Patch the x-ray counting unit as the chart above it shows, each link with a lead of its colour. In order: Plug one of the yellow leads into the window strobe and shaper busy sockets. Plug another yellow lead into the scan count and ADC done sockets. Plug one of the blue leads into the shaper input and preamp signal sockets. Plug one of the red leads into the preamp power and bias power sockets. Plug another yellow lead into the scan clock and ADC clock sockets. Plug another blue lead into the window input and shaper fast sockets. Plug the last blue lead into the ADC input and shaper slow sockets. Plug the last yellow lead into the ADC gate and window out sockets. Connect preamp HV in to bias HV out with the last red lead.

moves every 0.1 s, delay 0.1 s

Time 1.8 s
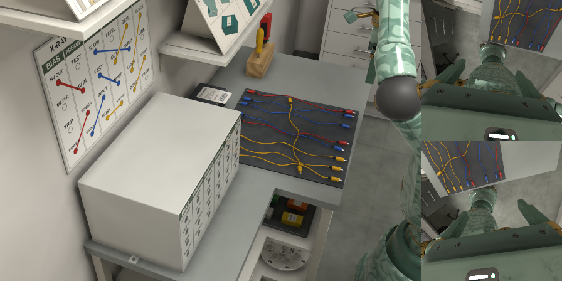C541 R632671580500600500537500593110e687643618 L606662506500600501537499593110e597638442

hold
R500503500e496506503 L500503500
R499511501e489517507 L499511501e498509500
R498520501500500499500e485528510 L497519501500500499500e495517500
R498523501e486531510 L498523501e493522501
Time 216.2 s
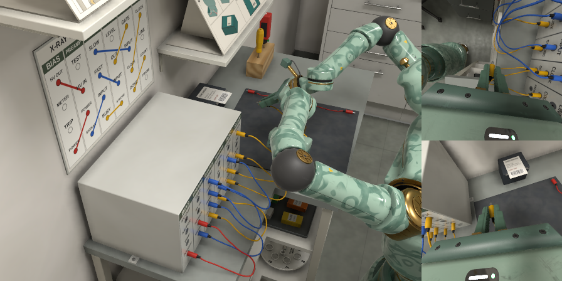C541 R542719550431564533544500590012e634668577 L550732480484595473415500552012e545671425

R517490480500504499500 L481483498492533509500
R517490479500504500500 L484483502492533510500
R517491479500504500500 L487483505494532510500
R518490480500504500500 L489483508495532511500
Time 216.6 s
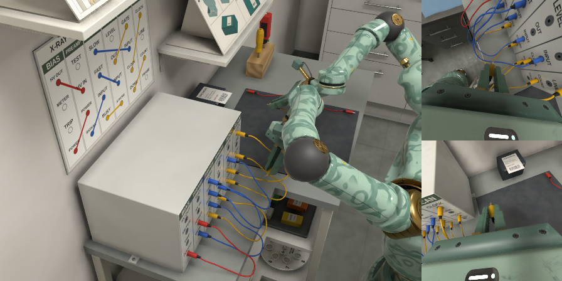C541 R549715542433564537548500588012e635662571 L541726479460588476448500586012e551663424

R517490481500503500500 L490483510497532511500
R516491483500503500500 L491484511498533511500e500503481
R514493487500503499500 L492484512499532511500e494511475
R511494491 L492484512501533511500
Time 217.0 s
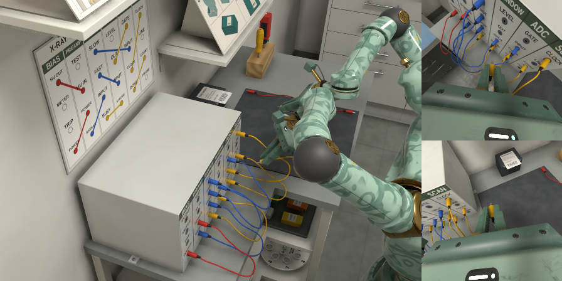C541 R557711533435564541553500585012e636656565 L537718484438578499499500600012e553661415

R508497494500501500500 L492484510502532510500
L492485507503529509500
R501499499 L492487504503524508500
L493491502503518506500
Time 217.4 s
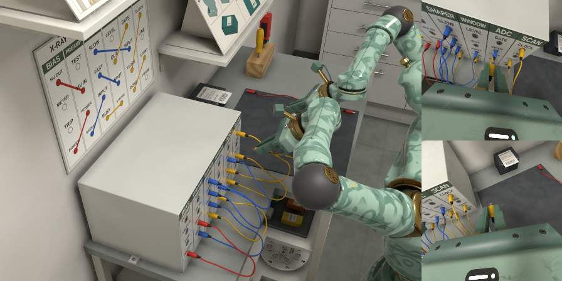C541 R559710531435564541554500584012e636655564 L533712488434568530542500591012e552669400

L495494500502511504500e498517481
L498497500501505502500e496513490
hold
hold
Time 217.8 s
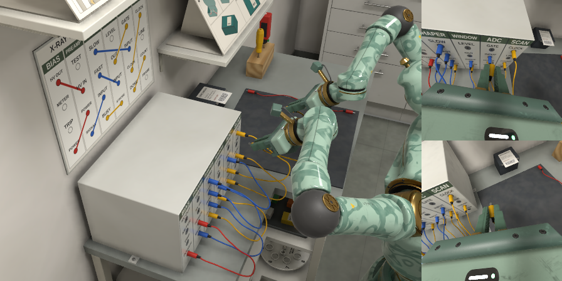C541 R559710531435564541554500584012e636655564 L531710488435564541554500584012e551674396

L500499500500500500500
hold
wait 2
B500500501
B500499511
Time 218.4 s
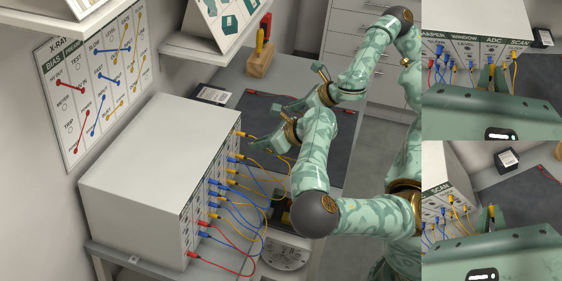C541 R559710531435564541554500584012e636655564 L531710488435564541554500584012e551674395

B500497528
B501496545
B501496554
B501496553
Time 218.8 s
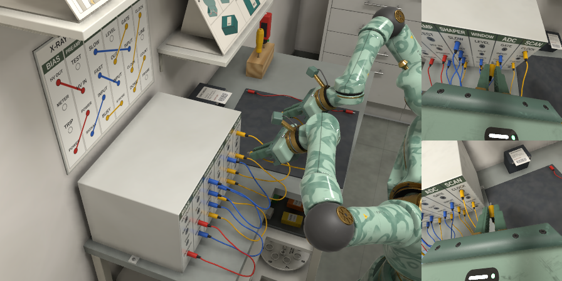C541 R552710520431564534544500590012e626655561 L529710474431564534544500590012e559674384

R501499500 B500496544
B500497526
L502499501500500500500
L501500501
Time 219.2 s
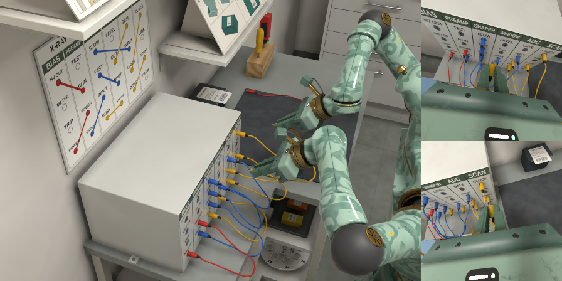C541 R549710510428564528537500593012e618655557 L530710463428564528537500593012e567674376

hold
hold
hold
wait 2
R497501496 L498499495
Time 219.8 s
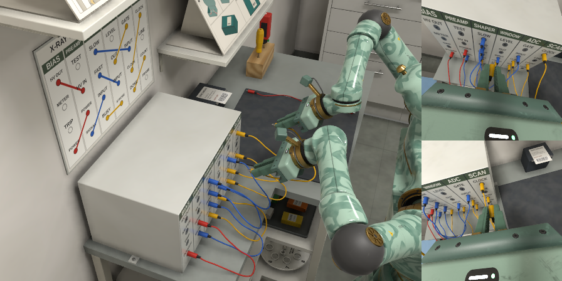C541 R548710511429564528537500593012e618655558 L529710463428564528537500593012e567674376

R493503492 L496499488
R485506485 L491499478
R479509479 L487500470
R473512473 L485500466e512529471
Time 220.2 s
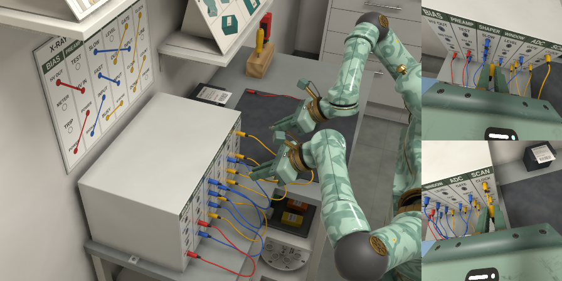C541 R544712506429564528537500593012e613657551 L527710457428564528537500593012e570680368

R470513470500500500500 L485499467
R468514473 L488499474
R470513479 L493499483500500500500
R475511489499500501500 L498499493
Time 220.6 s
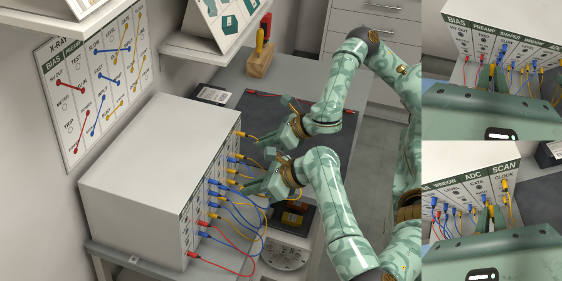C541 R531717495429565529538499593012e604663538 L521710444429564528537500593012e575689359

R480508496 L500499498
R486505501
R492503502
hold
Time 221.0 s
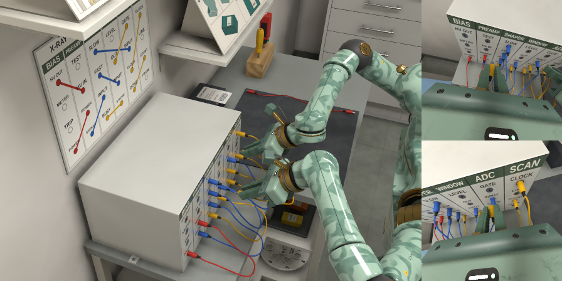C541 R523721494429564529538500593012e601667536 L521710443429564528537500593012e575689359

hold
hold
R500499500
hold
hold
